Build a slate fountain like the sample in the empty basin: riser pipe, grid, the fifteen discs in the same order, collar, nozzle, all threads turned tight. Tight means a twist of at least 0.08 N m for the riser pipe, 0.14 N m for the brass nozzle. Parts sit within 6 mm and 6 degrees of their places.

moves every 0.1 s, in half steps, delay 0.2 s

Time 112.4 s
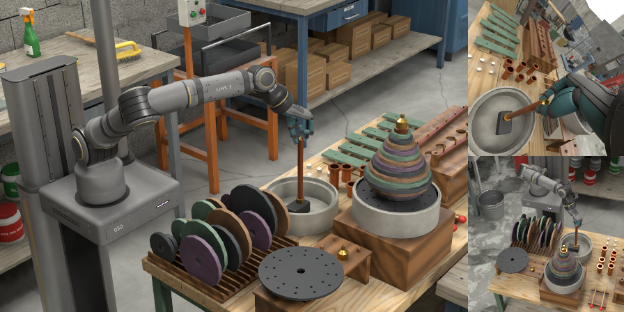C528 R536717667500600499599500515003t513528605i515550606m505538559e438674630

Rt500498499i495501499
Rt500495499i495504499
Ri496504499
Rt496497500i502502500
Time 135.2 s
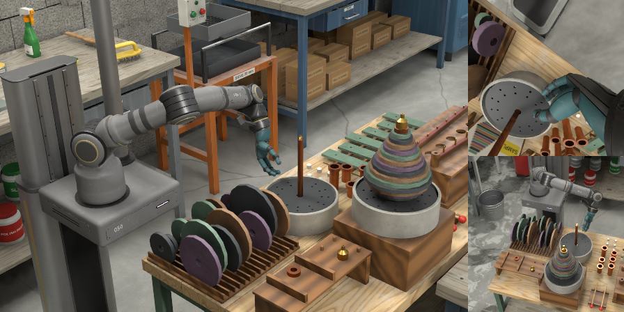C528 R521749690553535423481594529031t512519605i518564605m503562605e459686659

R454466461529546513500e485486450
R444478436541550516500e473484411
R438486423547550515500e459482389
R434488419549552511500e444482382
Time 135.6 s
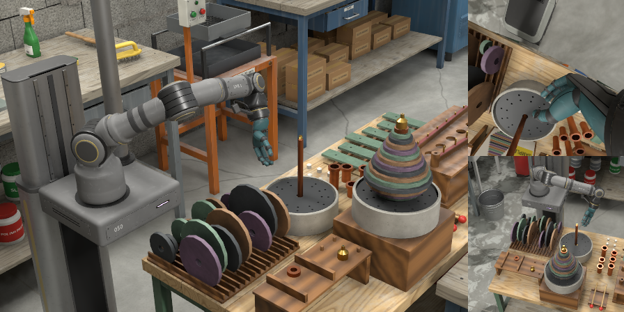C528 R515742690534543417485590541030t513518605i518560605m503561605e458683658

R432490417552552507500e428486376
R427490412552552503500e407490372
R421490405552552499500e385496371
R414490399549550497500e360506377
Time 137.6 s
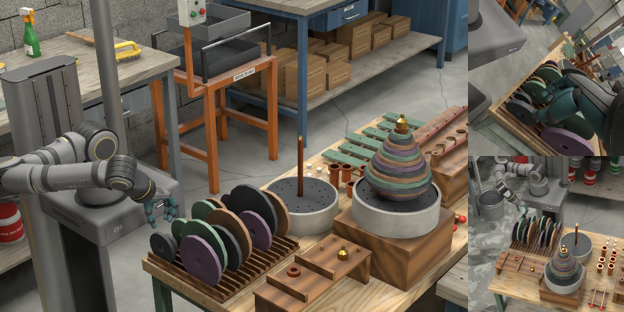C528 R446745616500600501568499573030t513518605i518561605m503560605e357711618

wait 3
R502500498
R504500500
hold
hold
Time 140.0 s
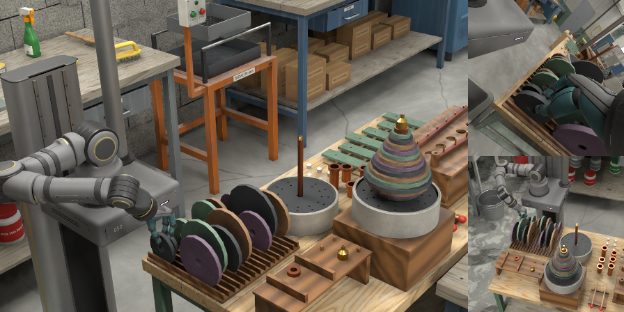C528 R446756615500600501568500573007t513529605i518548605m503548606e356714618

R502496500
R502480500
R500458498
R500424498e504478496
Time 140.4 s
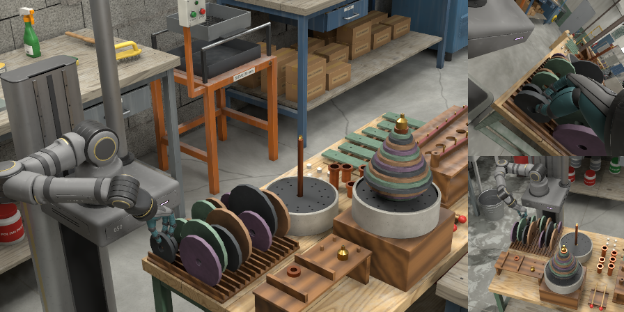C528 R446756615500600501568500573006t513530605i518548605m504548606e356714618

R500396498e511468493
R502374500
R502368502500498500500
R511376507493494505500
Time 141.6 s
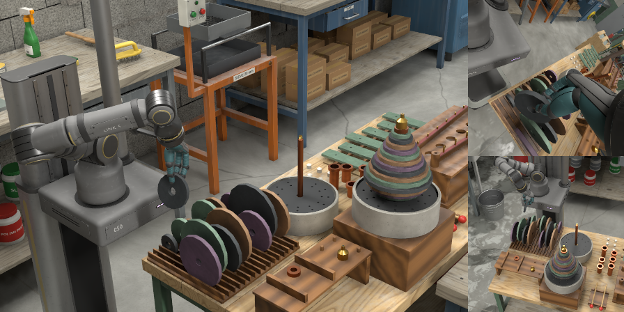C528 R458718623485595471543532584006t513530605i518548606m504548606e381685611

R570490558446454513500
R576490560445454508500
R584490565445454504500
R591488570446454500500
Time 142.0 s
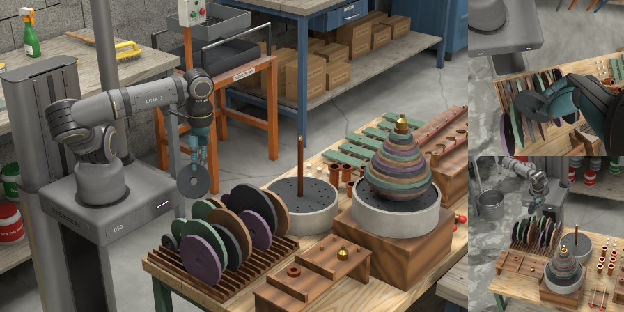C528 R470716632488578439515562577006t513530605i518548606m504548606e401673616

R599488575446454496500e604466585
R603488577448456493500e600480587
R607486577451458489500e596496584
R607486577455460487500e592508580
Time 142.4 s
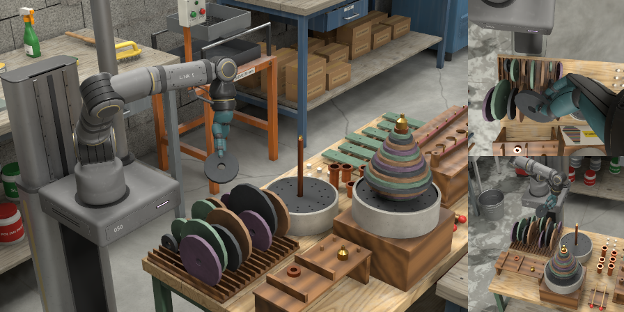C528 R486714643507553416495585553006t513530605i518548606m504548606e420664629

R607486575457462486500e586520577
R607488575459464484500e581530575
R607488573462464482500e573536574
R605490571464464482500e565538571
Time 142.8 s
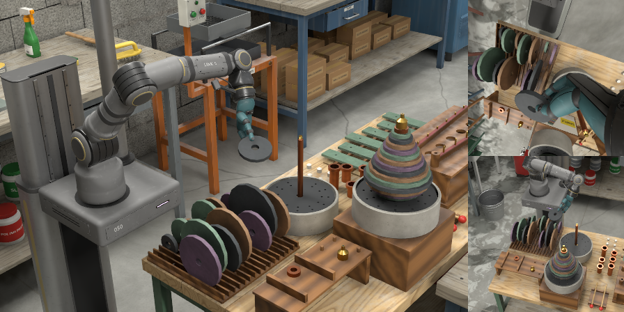C528 R506710656531527409491596525006t513530605i518548606m504548606e437664644

R598492564468468483500e553538566
R573506548475474485500e539534548
R547518529483484488500
R523518512
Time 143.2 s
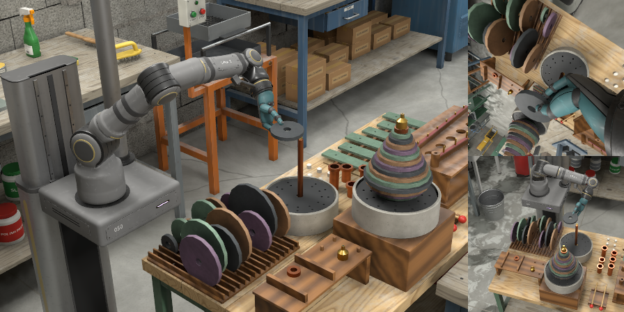C528 R525707670551503414498600502006t513530605i518548606m504548606e449671657

hold
R502504498500498500500
hold
R498500496
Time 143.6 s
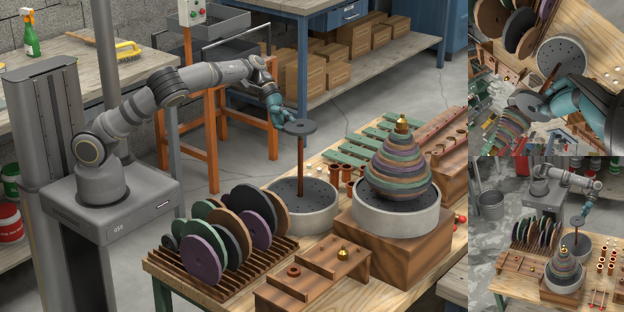C528 R532709674556494418504600495006t513530605i518548606m504548606e452674661

R498500496
R498510496504500502500
R500522496508500505500
R500530496
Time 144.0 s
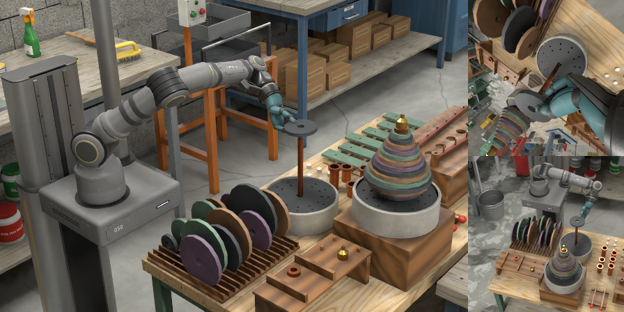C528 R532710674557494418503600495006t513530605i518548606m504548606e452674660

R500532498506500503500
R498528498506500503500
R498526498506500505500
R498526498506500505500
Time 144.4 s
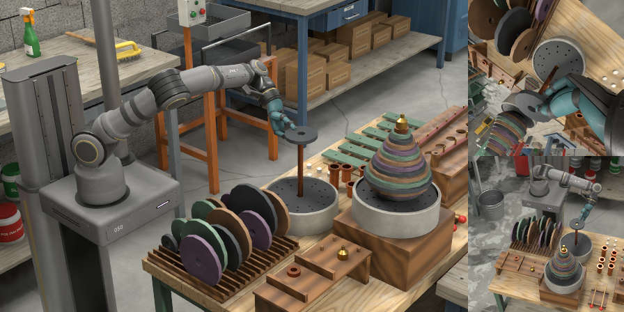C528 R532715674557499418501600499006t513530605i518548606m504548606e453676660

R498532498508500505500
R498548498510500505500
R498562498510500505500e515524488
R498574498509498507500e518530486
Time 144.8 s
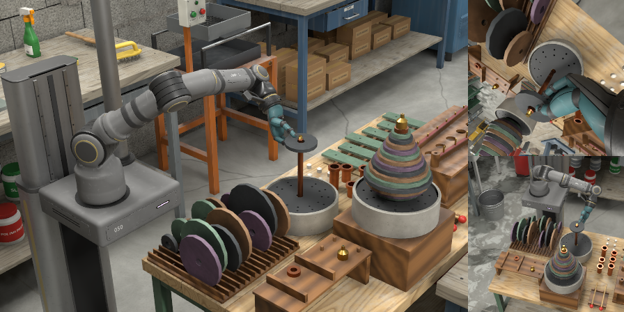C528 R532721674557504418498600503006t513530605i518548606m504548606e454677659

R498578498511498507500
R498578498511500507500
R498578498511500507500
R498578498509500507500
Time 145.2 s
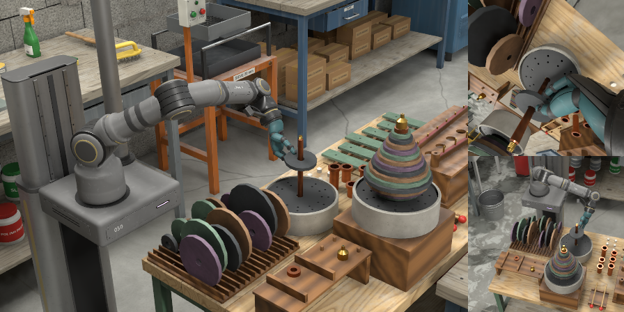C528 R532734674557511419494599509006t513530605i518548606m504548606e457681657

R498576498511498507500e515536490
R500560496513500507500
R500540496517500510500
R500522498523500514500t501519492i499487494
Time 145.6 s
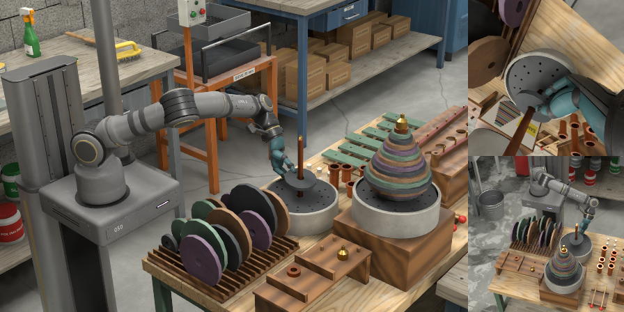C528 R532748674557519420489598515006t513530605i518548606m504548606e459687656

R500512496528500519500
R500506496528500519500
R500502496523500514500
hold
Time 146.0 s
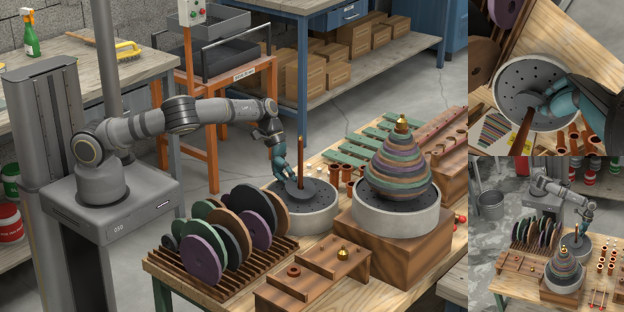C528 R532753673554535423481594529006t512529604i518547605m504548606e460690652

hold
hold
R498500500502500500500t501515495i499491497m500493497
Rt500505499i500497499m500498499
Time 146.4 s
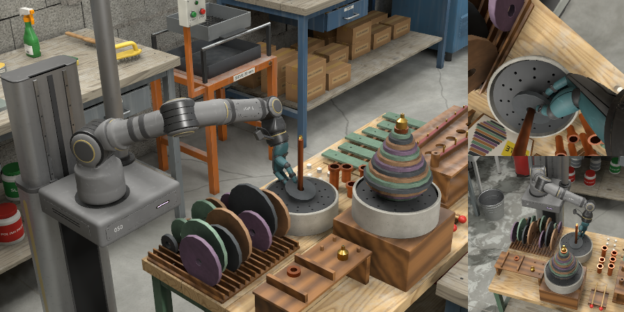C528 R532754673552543426476590536006t512529604i518547605m504548606e459691650

R498498500t500499500i500501500m500501500
R498494500t500499500
Rt500498500i500501500m500501500
R496492502t500498499i500501499m500502499
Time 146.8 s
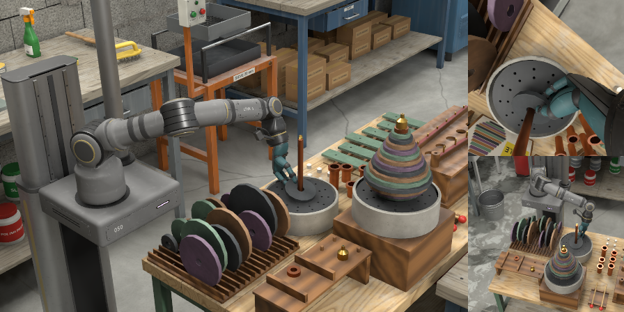C528 R532754673552543426476590536009t512528605i518549606m504550607e459691650

R491492509t500495500i500505499m500507499
R484490518t500490500i500511499m500511498
R481490526t501492500i500512499m500510499
R479488528i500510499m500505499
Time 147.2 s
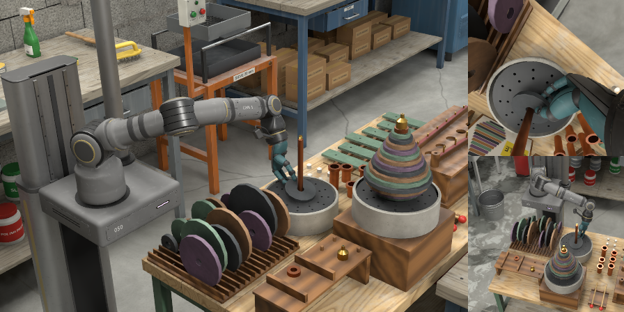C528 R531753675552543426476590536016t512525604i518553605m504554606e459690650

R479482528500506500500i500505500m500501500e503496512
R479472528502512502500i500499501
R478460522506526505500i500496501
R475452505511538507500
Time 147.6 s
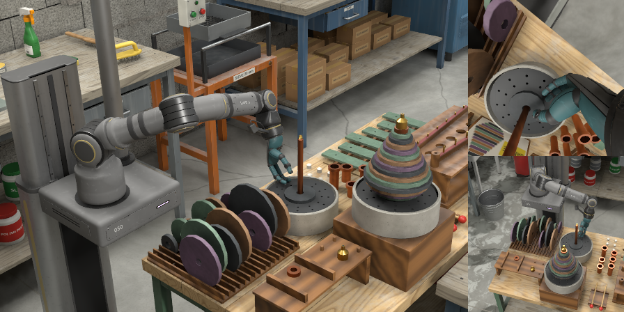C528 R528750679551543426477590537032t513518604i518565604m504560605e459688652

R467456487525546511500
R461468470537550514500
R456476457543552514500e477498433
R455480453547552513500
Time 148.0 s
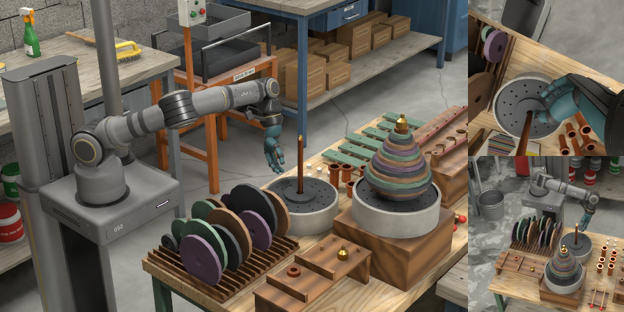C528 R522743680531553421482585550030t513518604i518561605m504561605e459687653

R453482451547552509500
R451480449548552505500
R443480444548552499500
R436478439549552495500e407498390
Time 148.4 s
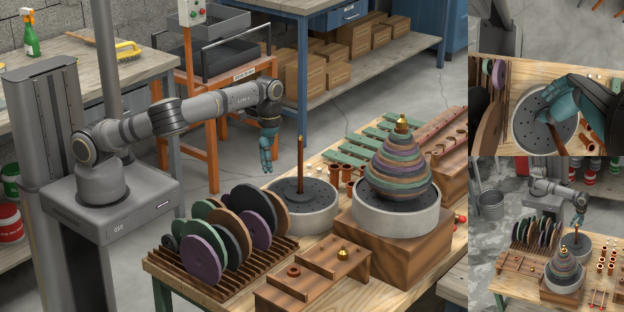C528 R514741673504575434497566575030t513518604i518561605m504561605e454686640

R427478430549552491500e383504385
R417476423549552489500e360512391
R408474416546552487500e335516402
R398474413544550484500e317530419
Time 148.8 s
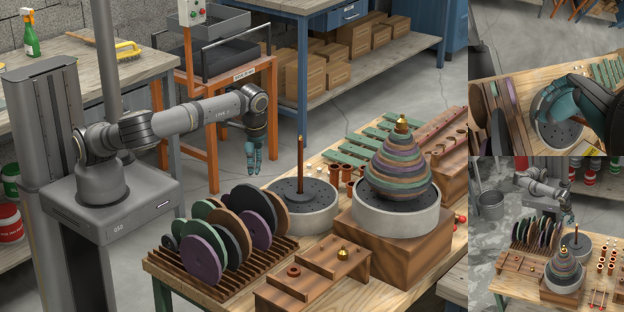C528 R502738663490591460525542588030t513518604i518561605m504561605e438685621

R395474411540548480500e305544442
R396478413536544478500e304558466
R411498424530538481500
R430520440522530484500
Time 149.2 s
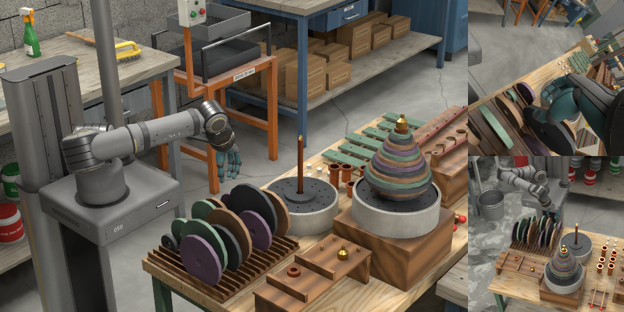C528 R485734649492599488554514583030t513518604i518561605m504561605e408690606

R458542463513518491500
R480548482
R495536493502502500500
hold
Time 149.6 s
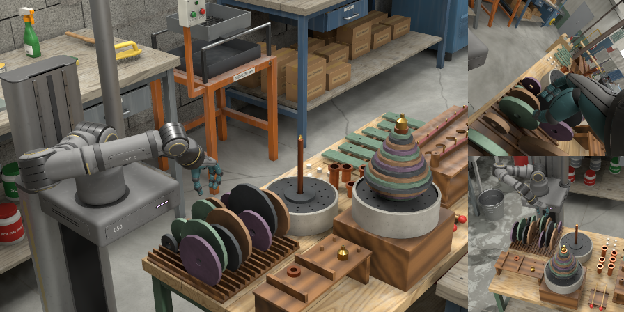C528 R473737640501600501567498574030t513518604i518561605m504561605e382700605

hold
hold
hold
R502518500t500504500i500495500m500495500
R502536500
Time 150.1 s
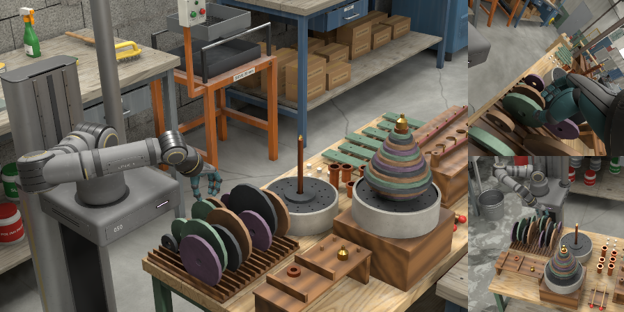C528 R473741640501600502568498574030t513518604i518561605m504561605e380701605

R502546500498500502500i500495500
R502544500t500503500i500495500m500495500
R502528502t500503500i500495500m500495500
Rt500503500i500495500m500495500
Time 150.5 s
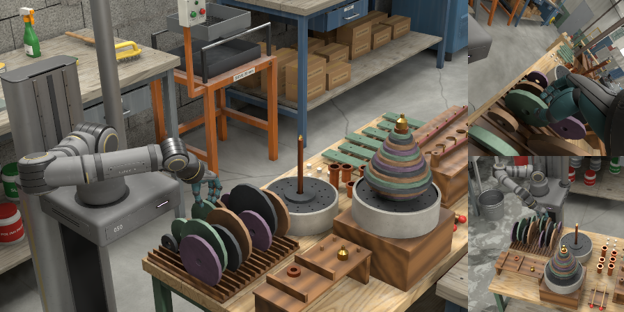C528 R473747640500600501568499574022t513522604i518555605m504556605e381702605

R500504500t500503500i500495500m500495500
Rt500503500i500495500m500495500
Rt500503500i500495500m500495500
Rt500504500i500494500m500495500
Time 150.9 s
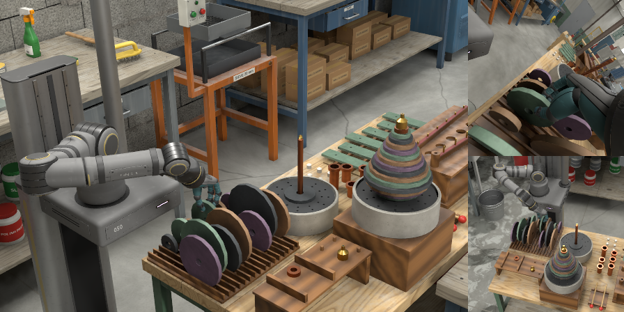C528 R474749640500600501568500574012t513525604i518549605m504550605e381703605

Rt500499500i500499500m500495500
Rt500505499i499496498m500499499
Rt501514496i499492496m500498498
Rt502522492i499488494m500496497
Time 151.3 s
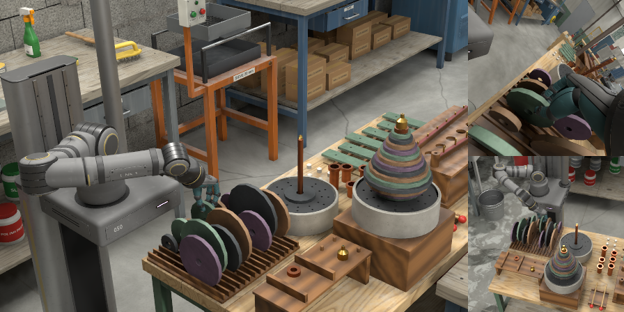C528 R474749640500600501568500574009t513525605i518546606m504546606e381703605

Rt502522491i499487494m500494496
R500496498t502521492i499486494m500493497
R500480498i499485494e500500500
R500458500e502496500
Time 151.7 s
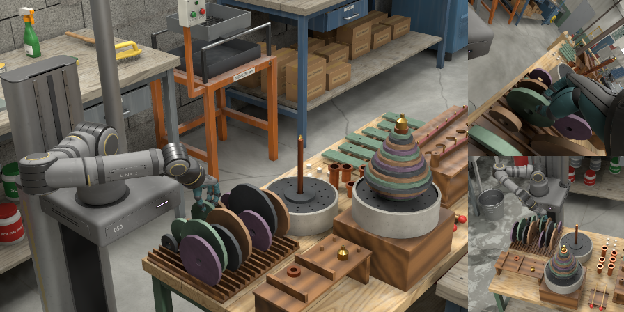C528 R474750640500600501568500574006t513528604i517546605m503546605e381703605

R500426500
R500398500
R500378498
R502370500
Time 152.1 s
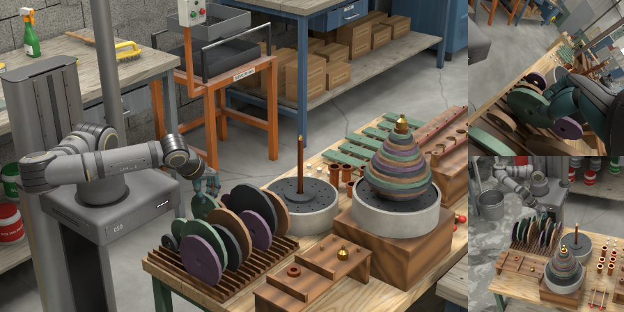C528 R474741640500600501568500574006t513528604i516546606m503546605e381702605

R508374505495494506500
R513388509489488511500e560444506
R526424519476476520500e587436511
R536460526465466525500
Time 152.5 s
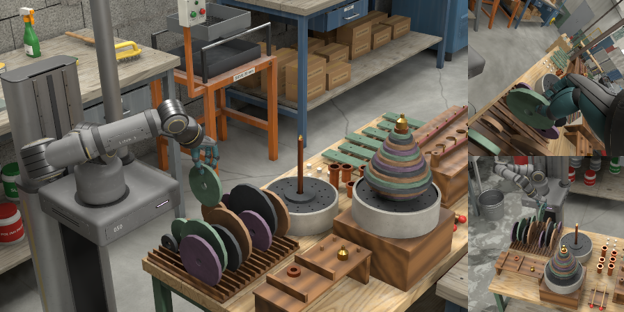C528 R474720640498600499567502575006t513528604i516546606m503546605e384694606

R543484533457460528500
R545494535453458527500
R543496533451458525500
R541496532450458521500
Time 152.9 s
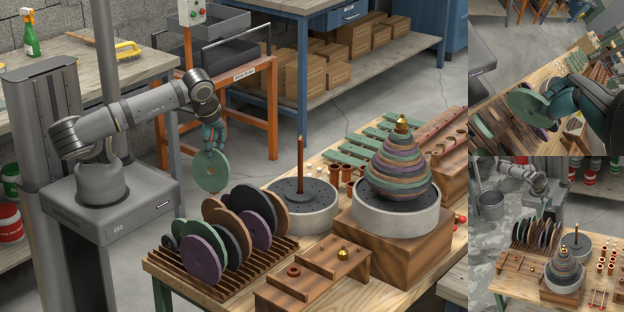C528 R480712644486596477548527583006t513528604i516546606m503546605e401682609

R541496532448458517500
R541496534446456515500
R542496537445456510500
R546496537445456506500
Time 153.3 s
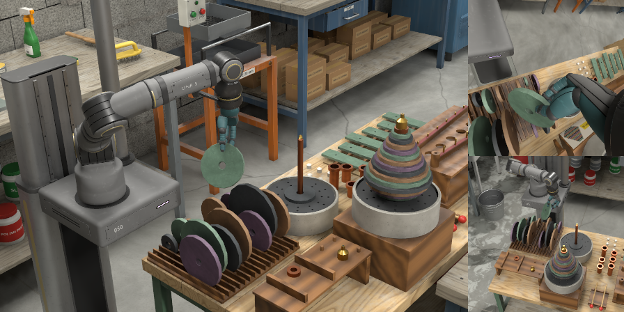C528 R487712649484582445521557579006t513528604i516546606m503546605e420673620

R550496539445456502500e562474583
R554496542444456500500e556480584
R560496546444456496500t501521492e554488584
R565494549445456492500e545492587
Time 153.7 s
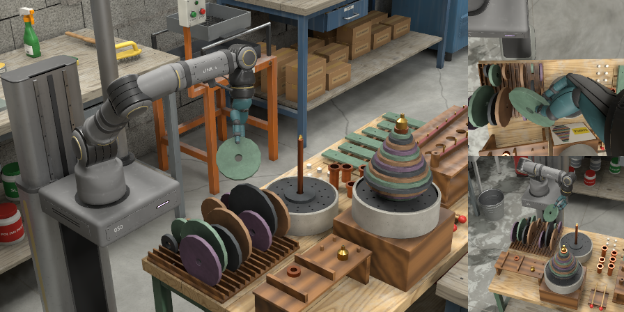C528 R496711654499559419500581559006t513527604i516546606m503546605e433668633

R573494552445456488500e543500585
R579494554447456484500
R583494555448456481500
R583494553450456477500
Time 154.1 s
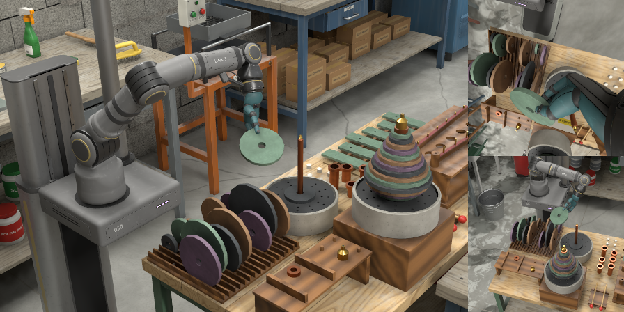C528 R509709663524528407492596527006t512527604i516546606m503546605e442666648

R577494550454460477500
R568498543462464478500
R549510529474474483500
R530520517483484490500
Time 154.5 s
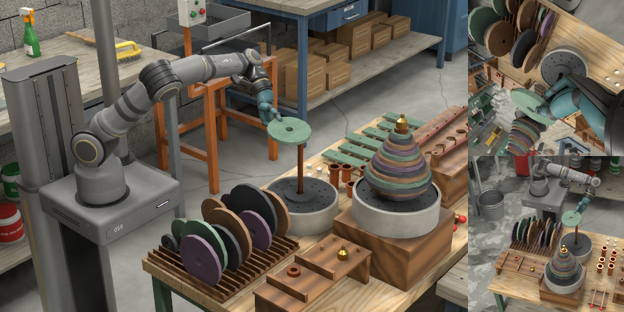C528 R524707672548497413501600497006t512527604i516545605m503546605e448670660

R514518505492492495500
hold
R500504498
hold
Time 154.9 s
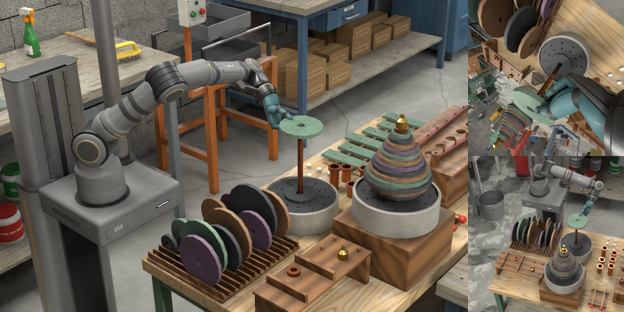C528 R530709676556486418508599488006t512527604i516545605m503546605e451672664

hold
hold
R498498498498500498500
R496504496e504506496
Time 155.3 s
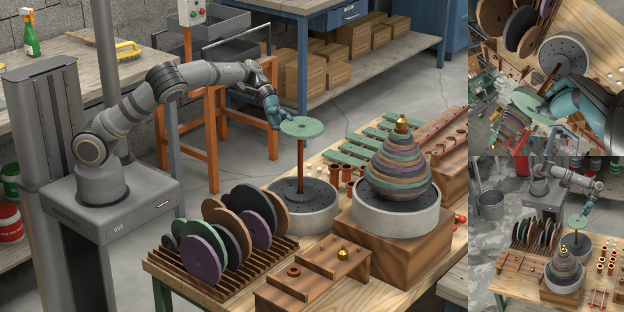C528 R530710676556486419508599488006t512527604i516545605m503546605e451673664

R496518496494500495500e508510497
R496528496494500495500e510514497
R496532498
R496530498500500500500
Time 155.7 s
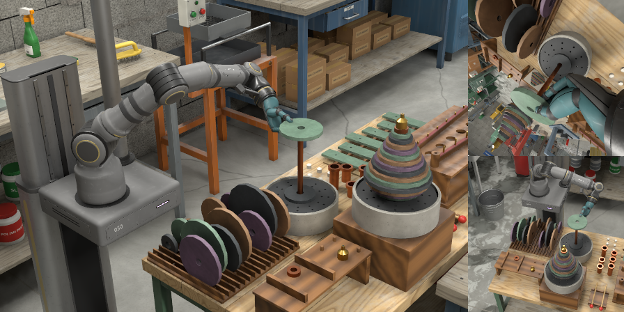C528 R530712676556484419509599486006t512527604i516545605m503546605e452673663

R496526498504500502500
R498526498506500505500
R498528498506500505500
R498538498508500505500
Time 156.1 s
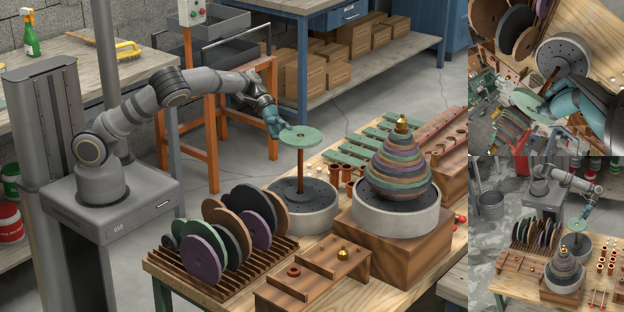C528 R529717676556484419509599487006t512527604i516545605m503546605e453675663

R500552498510500505500
R500566498509500507500
R498576498509500509500
R498578498511500507500e519534492
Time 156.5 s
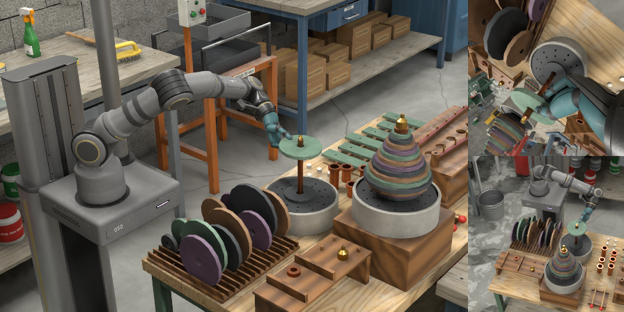C528 R530725676556490418506599492006t512527604i516545605m503546605e455677663

R498578498511500507500e519536490
R498576498511500507500e519536492
R498576498509500507500e517534494
R498564498513500509500
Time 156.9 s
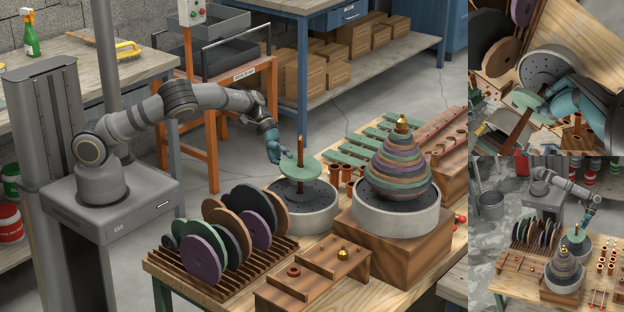C528 R530739676557498418501600498006t512527604i516545605m503546605e458683662

R500542498517500512500
R500520498522500518500
R500510498528500523500
R498506498530498523500
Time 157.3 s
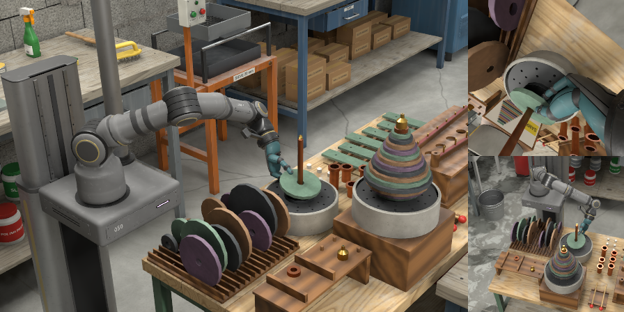C528 R530750676556509418494600507006t512527604i516545605m503546605e460688660

R498502498524498517500
R500500498517500510500
hold
R500500498504500502500
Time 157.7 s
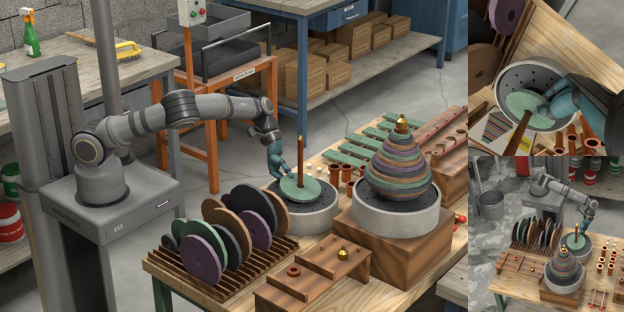C528 R529752676555528421482596522006t512528604i516545606m503546605e460688656

hold
hold
hold
hold
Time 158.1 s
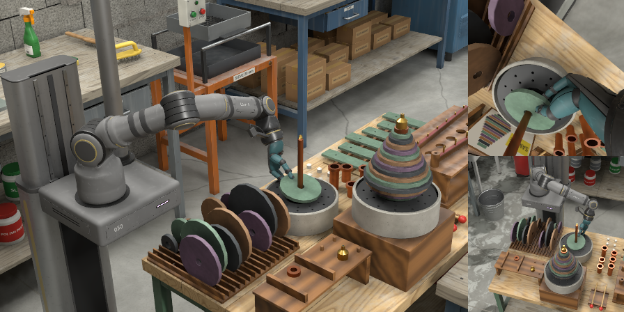C528 R530752676554531422480595525006t512528604i516546606m503546605e460688655

hold
R496498498
hold
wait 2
Rt500516494i500489495m501495497
